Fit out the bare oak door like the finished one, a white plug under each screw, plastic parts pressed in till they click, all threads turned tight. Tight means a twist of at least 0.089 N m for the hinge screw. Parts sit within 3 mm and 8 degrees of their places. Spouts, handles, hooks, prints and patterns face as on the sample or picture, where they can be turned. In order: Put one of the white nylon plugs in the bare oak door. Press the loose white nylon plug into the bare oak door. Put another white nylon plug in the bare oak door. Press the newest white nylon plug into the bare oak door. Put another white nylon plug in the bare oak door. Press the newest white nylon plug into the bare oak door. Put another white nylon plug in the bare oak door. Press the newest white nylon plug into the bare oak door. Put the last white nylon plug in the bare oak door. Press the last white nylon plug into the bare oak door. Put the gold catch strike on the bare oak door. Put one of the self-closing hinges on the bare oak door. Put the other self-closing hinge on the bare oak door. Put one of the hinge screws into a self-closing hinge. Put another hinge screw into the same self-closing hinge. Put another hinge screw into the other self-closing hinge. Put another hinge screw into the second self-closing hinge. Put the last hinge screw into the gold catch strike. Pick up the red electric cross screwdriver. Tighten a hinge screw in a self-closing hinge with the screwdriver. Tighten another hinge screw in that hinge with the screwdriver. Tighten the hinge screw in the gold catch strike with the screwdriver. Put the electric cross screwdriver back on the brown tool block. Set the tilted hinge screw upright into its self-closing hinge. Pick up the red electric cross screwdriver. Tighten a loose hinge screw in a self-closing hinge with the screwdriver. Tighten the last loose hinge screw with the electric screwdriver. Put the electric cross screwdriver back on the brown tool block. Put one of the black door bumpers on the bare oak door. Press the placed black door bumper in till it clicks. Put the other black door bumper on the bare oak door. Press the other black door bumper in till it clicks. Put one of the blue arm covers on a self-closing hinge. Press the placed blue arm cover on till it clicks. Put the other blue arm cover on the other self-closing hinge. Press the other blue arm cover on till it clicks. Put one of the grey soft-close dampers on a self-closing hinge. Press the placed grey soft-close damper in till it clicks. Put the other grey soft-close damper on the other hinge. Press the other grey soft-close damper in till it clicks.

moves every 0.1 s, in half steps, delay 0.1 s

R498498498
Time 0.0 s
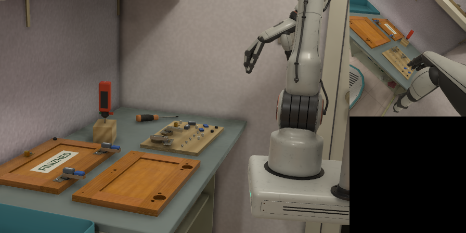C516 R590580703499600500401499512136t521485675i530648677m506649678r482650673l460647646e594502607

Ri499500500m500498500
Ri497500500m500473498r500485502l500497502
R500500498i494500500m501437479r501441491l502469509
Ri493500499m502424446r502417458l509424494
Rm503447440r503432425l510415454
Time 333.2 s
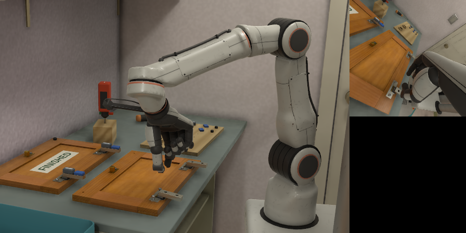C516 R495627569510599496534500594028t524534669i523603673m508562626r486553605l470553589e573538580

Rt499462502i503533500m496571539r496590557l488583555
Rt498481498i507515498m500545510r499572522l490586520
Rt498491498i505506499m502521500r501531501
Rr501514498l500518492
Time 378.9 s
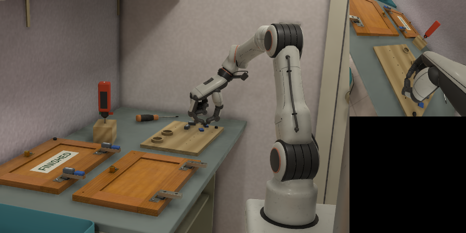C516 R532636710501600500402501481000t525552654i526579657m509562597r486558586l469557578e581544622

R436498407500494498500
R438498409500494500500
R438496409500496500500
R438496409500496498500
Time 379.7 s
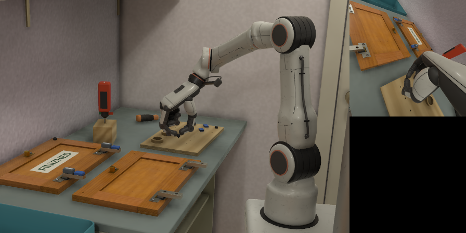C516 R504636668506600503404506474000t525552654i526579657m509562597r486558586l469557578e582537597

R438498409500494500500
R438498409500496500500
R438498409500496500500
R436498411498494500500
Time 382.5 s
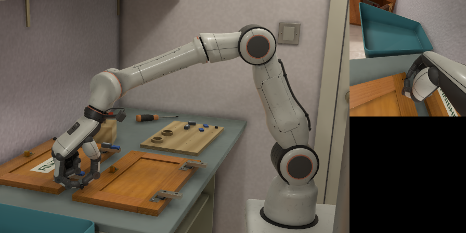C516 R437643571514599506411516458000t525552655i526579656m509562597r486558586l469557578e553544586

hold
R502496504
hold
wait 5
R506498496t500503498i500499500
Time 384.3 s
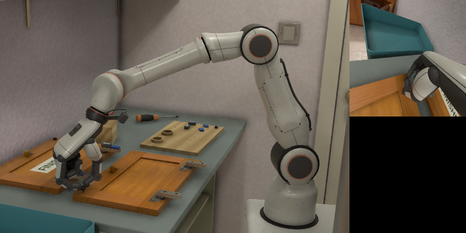C516 R438644569514599507411516458000t524552654i526579657m509562597r486558586l469557578e555543586

R502500500
R502502500
R502504500
R502502502
R502500502
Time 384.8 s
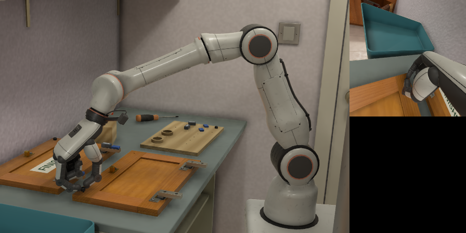C516 R438644568515599506411516458000t524552654i526579657m509562597r486558586l469557578e554543586

hold
hold
R502502502
hold
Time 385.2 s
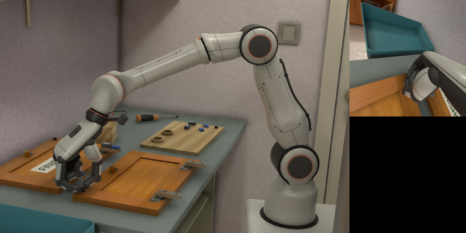C516 R438645568514599506411516458000t524552654i526580657m509562597r486558586l469557578e554543586

R502502502
hold
hold
Rt500501500
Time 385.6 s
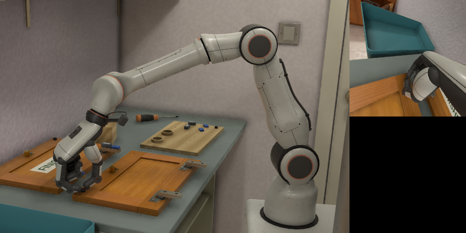C516 R439645569514599506411516458000t524552654i526579657m509562597r486558586l469557578e554543586

Rt500501500i500499500
Rt500499500i500501500
Rt500498500i500502500
Rt500497500i500503500
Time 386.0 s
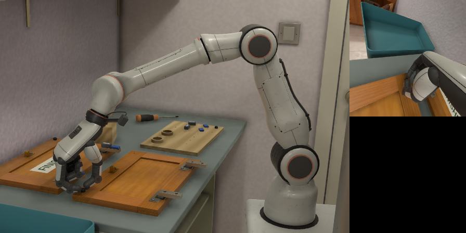C516 R438645569514599506411516458000t524552655i526579657m509562597r486558586l469557578e554543586

Rt500494500i499507500m500500503r500500503l500499502
Rt500496500
Rm500499505r500500503l500500502
Rm500500503r500500503l501500502
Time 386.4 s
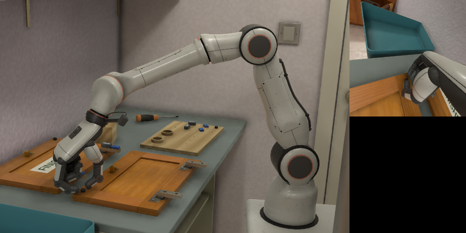C516 R438645569514599506411516458006t524546655i525586657m509562600r486558588l469556580e554543586

Rm499500503r500500503l501500502
Rm499501503r500500503l500500502
Rr500500502l500500502
Rr500499502
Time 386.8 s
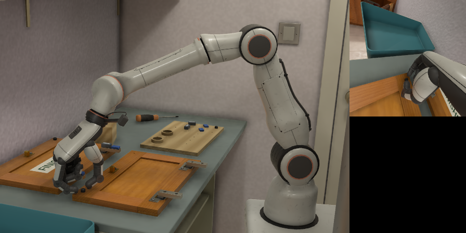C516 R438645569514599506411516458007t524546655i525587657m509561604r486558592l469556583e554543586

Rl501499501
R502498500l501499501
R502494500
R502486500
R500484500498498502500
R500490500497498506500
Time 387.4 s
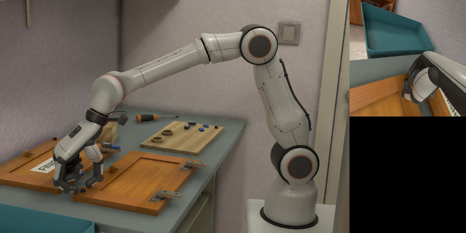C516 R438644568514599507411516458007t524546655i525587657m508562605r486557594l470555585e554543586

R498496500495500512500
R494498497492500519500
R494498497488500523500
R494500497488500523500
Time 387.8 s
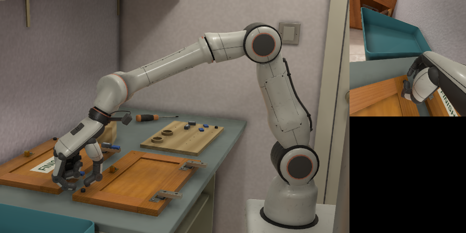C516 R437643568506600503410507457007t524546655i525587657m508562605r486557594l470555585e557542586

R494500499492502519500
R496500498493502513500
R500502500495500508500
R500504502498500504500
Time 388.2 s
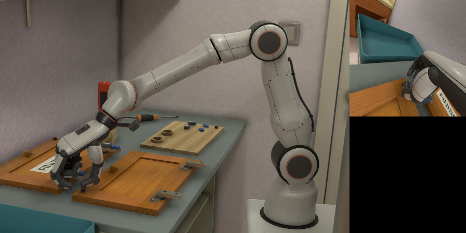C516 R434643567493600497410492457007t524546655i525587657m508562605r486557594l470555585e561541587

R502508502
R502512500
R502516500
R500518500
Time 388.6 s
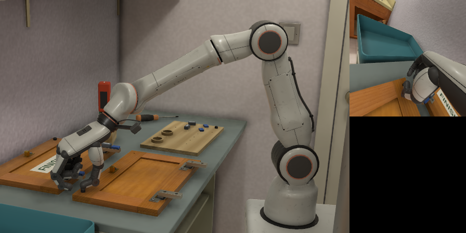C516 R434644567491599495410489457007t524547654i525587657m508562605r486557594l470555585e561541587

R500524500t501500502
R500528500
R500530498
Rt500499505
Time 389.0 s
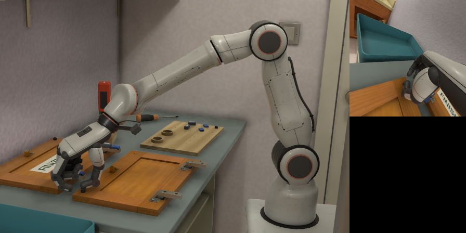C516 R434645567491599495410490458006t525547651i525587657m508562605r486557594l470555585e560541587

Rt500498505
Rt500498506
Rt500497507
R500520496
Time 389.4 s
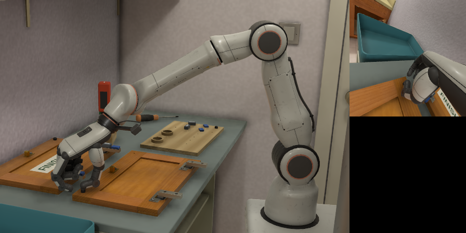C516 R434645567491599496410490458005t525548651i525587657m508562605r486557594l470555585e560541587

R500508496t500496507
R500500496t499495507
R500496498t499495506
R500490498
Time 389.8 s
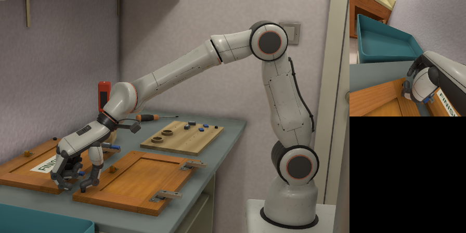C516 R434644567491600496410490457007t524547656i525587657m508562605r486557594l470555585e561541587

R502480500
R507474507t500498500
R516472521t501502496
R528482542
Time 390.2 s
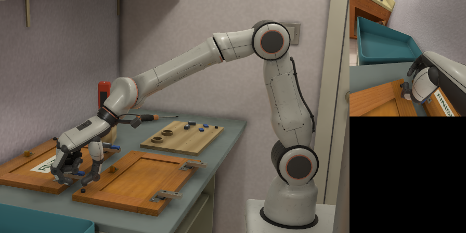C516 R435640568491599495410490457010t524543659i525587657m508562605r486557594l470555585e563540587

R541492563500502498500t500502497
R553496580
R558498587500502498500
R560500591502502498500t500500499
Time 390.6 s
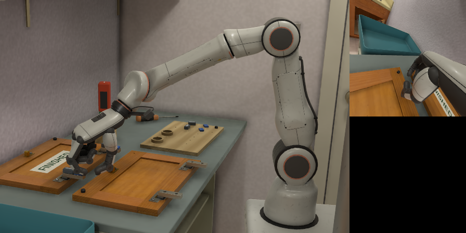C516 R444638582491599495410489458007t524546655i525587657m508562605r486557594l470555585e570538589

R562500593502502496500
R562500593502502496500
R560500593502504496500
R560500591
